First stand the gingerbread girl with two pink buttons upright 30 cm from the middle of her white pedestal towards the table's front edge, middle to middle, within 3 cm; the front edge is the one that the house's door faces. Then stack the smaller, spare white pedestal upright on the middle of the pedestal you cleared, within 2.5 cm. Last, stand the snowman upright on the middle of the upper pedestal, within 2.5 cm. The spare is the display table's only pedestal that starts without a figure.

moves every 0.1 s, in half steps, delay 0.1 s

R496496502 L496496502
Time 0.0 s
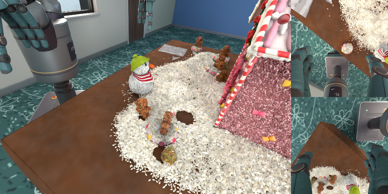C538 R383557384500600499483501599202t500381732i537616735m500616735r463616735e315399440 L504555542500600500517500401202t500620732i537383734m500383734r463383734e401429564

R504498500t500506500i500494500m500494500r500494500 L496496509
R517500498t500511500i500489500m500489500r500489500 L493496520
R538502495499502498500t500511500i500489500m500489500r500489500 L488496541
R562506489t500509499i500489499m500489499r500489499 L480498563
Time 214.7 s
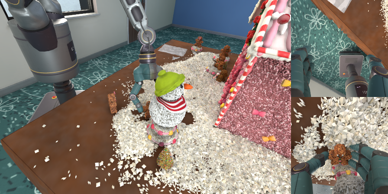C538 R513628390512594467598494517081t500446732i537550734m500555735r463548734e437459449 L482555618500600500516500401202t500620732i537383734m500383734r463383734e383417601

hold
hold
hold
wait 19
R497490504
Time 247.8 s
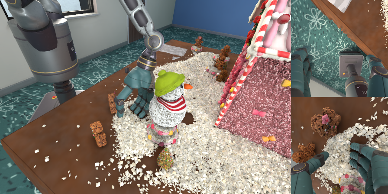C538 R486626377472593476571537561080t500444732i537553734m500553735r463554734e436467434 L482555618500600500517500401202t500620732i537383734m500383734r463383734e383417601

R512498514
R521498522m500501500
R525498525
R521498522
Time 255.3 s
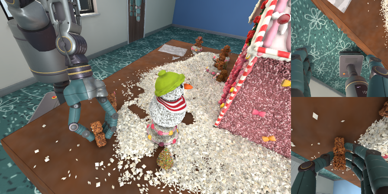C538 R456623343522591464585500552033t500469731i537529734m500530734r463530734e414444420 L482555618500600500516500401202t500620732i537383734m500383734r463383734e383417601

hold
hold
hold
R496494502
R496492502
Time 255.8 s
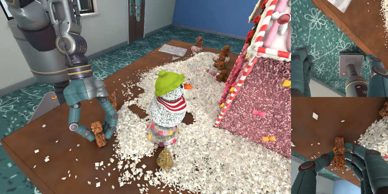C538 R456623343522591464585500552030t500470731i537528734m500529734r463529734e414444420 L482555618500600500516500401202t500620732i537383734m500383734r463383734e383417601

hold
hold
hold
R498486501
R496472502
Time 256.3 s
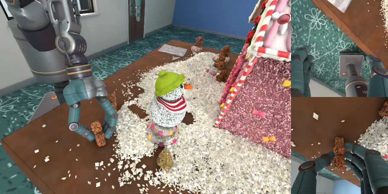C538 R456623343522591464585500552030t500470731i537527734m500528734r463529734e414443420 L482555618500600500517500401202t500620732i537383734m500383734r463383734e383417601

R496450502
R498430505
R505412513500498500500
R514404526
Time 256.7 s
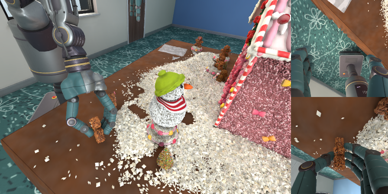C538 R456612343522591464585500553029t500470731i537527734m500528734r463529734e405433422 L482555618499600500517500401202t500620732i537383734m500383734r463383734e383417601

R533416548500496500500t500504499
R550440571501496502500
R562466584501496502500
R567484589500496500500
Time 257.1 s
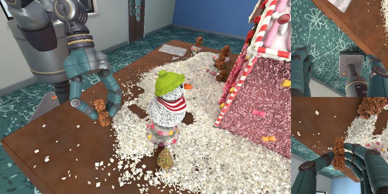C538 R463598352524591465583500555029t500471731i537527734m500528734r463528734e400425428 L482554618500600500517500401202t500620732i537383734m500383734r463383734e383417601

R566494591500496500500r500497500
R567496593500496500500
R565498594498494501500
R562506592
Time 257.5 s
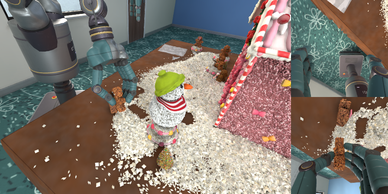C538 R479596373524591466582500558029t500471731i537527734m500528734r463528735e409425445 L482555618500600500516500401202t500620732i537383734m500383734r463383734e383417601

R563520586499494498500
R560538572
R552562545499496498500
R539578517
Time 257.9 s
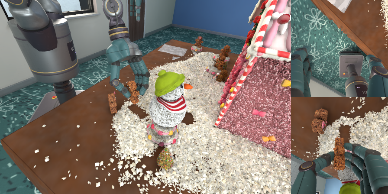C538 R492603390525591466580501560029t500471731i537527734m500528734r463528735e421433458 L482555618500600500517500401202t500620732i537383734m500383734r463383734e383417601

R521570497
R509550491 L497496499
R502530492
R501518493501498497500
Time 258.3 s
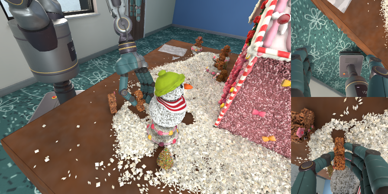C538 R497618390525591466580501560029t500471731i537527734m500528734r463528735e430444458 L482555618500600500517500401202t500620732i537383734m500383734r463383734e383417601

hold
R497498499
hold
hold
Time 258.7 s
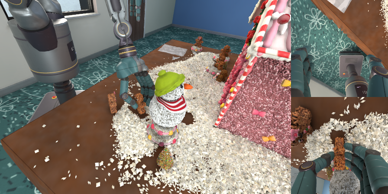C538 R498620389526590466579500561029t500471731i537527734m500528734r463528735e430445458 L482555618500600500517500401202t500620732i537383734m500383734r463383734e383417601

hold
hold
R498500501
R498504501
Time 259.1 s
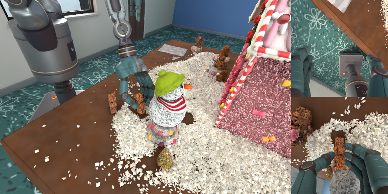C538 R498620389526590466579500561029t500471731i537527734m500528734r463528735e430445457 L482555618500600500516500401202t500620732i537383734m500383734r463383734e383417601

R497506499
R497506499
R498504501
R499504503
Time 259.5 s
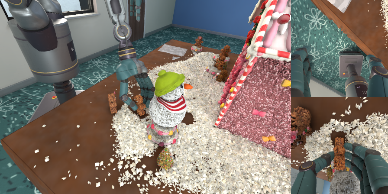C538 R497623389526591466579500561029t500471731i537527734m500528734r463528735e432447457 L482555618500600500516500401202t500620732i537383734m500383734r463383734e383417601

R498502501
R498502501
hold
hold
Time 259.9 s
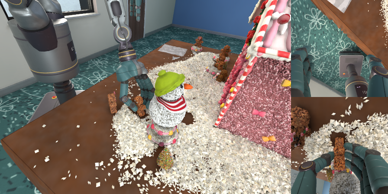C538 R498624389526590466579500561029t500471731i537527734m500528734r463528735e432448458 L482555618500600500516500401202t500620732i537383734m500383734r463383734e383417601

hold
hold
hold
R496500502
R496502500
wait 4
R498502501t500502499i500499500m500499500r500498499
Rt500499500i500499500m500500501r500499500
Ri500501500m500501500r500501500
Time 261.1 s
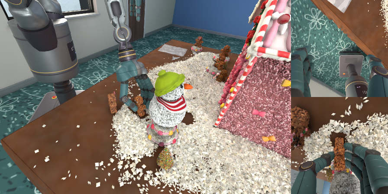C538 R498624389526590466579500561030t500470731i537527734m500528734r463528734e433448458 L482555618500600500516500401202t500620732i537383734m500383734r463383734e383417601

Rt500498500i500502500m500502500r500502500
Rt500498500i500503500m500503499r500503500
Rt500497500i500504500m500504500r500504500
Rt500491500i500509500m500509500r500509500
Rt500485501i500514501m500514501r500514500
